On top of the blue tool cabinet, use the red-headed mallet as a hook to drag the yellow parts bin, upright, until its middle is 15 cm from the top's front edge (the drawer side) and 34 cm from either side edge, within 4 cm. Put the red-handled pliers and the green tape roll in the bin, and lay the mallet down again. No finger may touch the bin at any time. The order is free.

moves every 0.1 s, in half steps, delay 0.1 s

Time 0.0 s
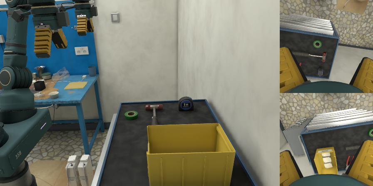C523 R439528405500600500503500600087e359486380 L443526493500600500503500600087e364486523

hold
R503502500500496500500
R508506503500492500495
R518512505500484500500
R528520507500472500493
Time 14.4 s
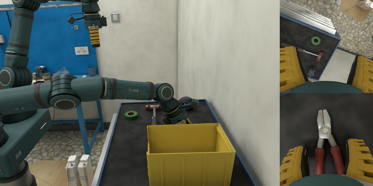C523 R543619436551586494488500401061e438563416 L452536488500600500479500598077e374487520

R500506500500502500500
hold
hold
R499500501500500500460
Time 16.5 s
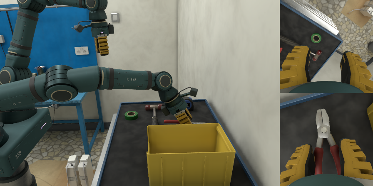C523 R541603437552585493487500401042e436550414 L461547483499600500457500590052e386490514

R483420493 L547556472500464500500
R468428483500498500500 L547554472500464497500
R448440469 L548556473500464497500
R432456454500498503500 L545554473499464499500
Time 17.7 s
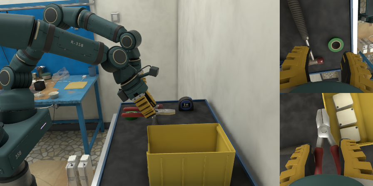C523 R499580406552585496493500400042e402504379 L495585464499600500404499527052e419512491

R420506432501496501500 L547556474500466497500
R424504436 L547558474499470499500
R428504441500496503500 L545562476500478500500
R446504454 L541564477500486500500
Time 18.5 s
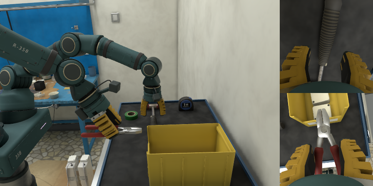C523 R478581388552586498497500400042e383496371 L510608456499600500400499503052e433538480

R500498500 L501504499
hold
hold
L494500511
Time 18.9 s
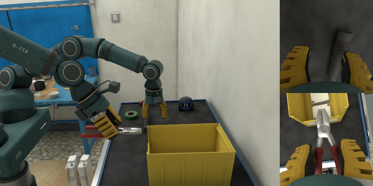C523 R478581388552586498497500400042e383496371 L511609455500600500400500503052e433538480

L486500526
L475502547
L467506559
L470516554500502500500
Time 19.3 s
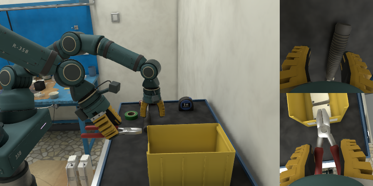C523 R478581388552586498497500400042e383496371 L507609462500600500400500503052e430530486

L477526537
L488538519
L497544508
L500538500
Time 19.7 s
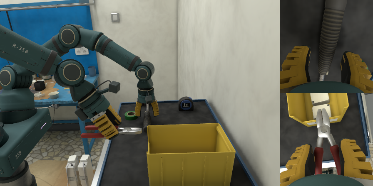C523 R478581388552586498497500400042e383496371 L503616469500600500400500504052e430529488

L500522500
L499510499
hold
L500500500
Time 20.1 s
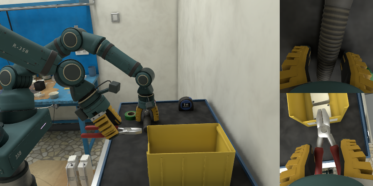C523 R478581388552586498497500400042e383496371 L503620469500600500400500504052e431531488

L500500500500500500460
L500500500500500500460
L500500500500500500460
hold
L500500500500500500460
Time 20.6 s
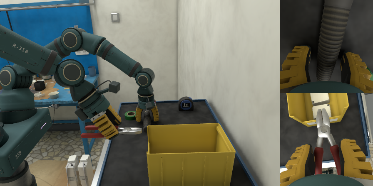C523 R478581388552586498497500400042e383496371 L503620469500600500400500504036e431531488

L500498500500500500473
hold
L500492500494500500500
L501480499489500499500
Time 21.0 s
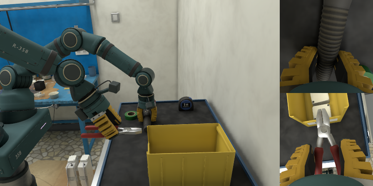C523 R478581388552586498497500400042e383496371 L503620469500600500400500504026e431531489

L501462499479498500500
L501448499472498501500
L503438500466498501500
L504432504463496501500
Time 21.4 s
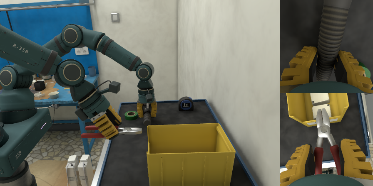C523 R479581388552586498497500400042e383496371 L503611469500598483400500503026e429527498

L506434510463494501500
L508438517463494501500e491494565
L507444520465494499500e489498563
L509444525465492499500e489500560
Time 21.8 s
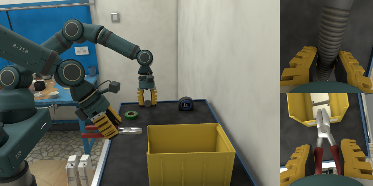C523 R479581388552586498497500400042e383496371 L505598471501590456400500499026e427524512

L508450527465490499500
L507454532466490498500
L505458536466490498500
L505460539465488497500
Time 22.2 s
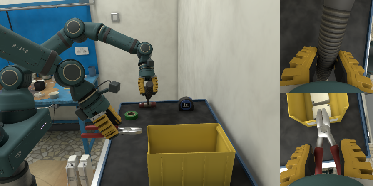C523 R479581388552586498497500400042e383496371 L506588477506575435400501492026e424525524

L502466538465488497500
L501472537466488495500
L498476537466488495500
L496478538468486494500
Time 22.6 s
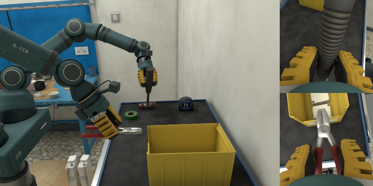C523 R479581388552586498497500400042e383496371 L507580486516553416402500482026e419527536

L495476537468486494500
L494472535466486492500
L494462527469486493500
L496452514474486491500
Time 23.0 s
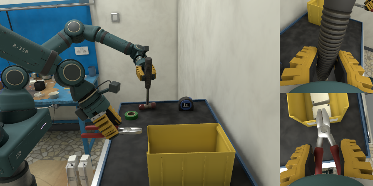C523 R479581388551586498497500400042e383496371 L506575494528530409404500471026e414528546

L499448487478486493500
L504452459483490496500
L511454431490494498500
L513456413496496498500
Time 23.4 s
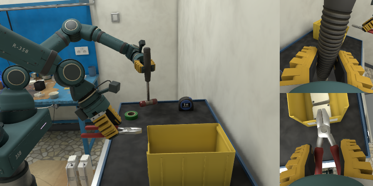C523 R478581388552586498497500400042e383496371 L506565488535517408407500464026e412526546

L514456402497496497500
L516458400497494497500
L517460405497496500500
L515460403497496500500
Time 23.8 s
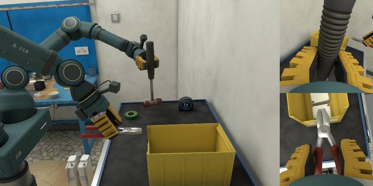C523 R478581388552586498497500400042e383496371 L510556465539514409408500461026e416523538

L514458402497496500500
L516458400497496500500
L517460405497496500500
L517462402497496497500
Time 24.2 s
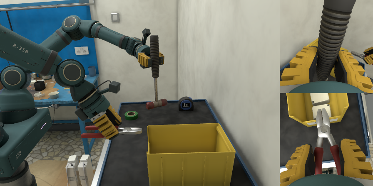C523 R478581388552586498497500400042e383496371 L514548447541513409409500459026e421523526

L515468403497496497500
L516474397496496498500
L517486396
L519496398497498500500
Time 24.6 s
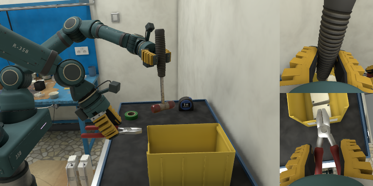C523 R478581388552586498497500400042e383496371 L518542422543510410410500457026e427525512

L517500402496500498500
L515502409
L512502433
L505500455499498499500
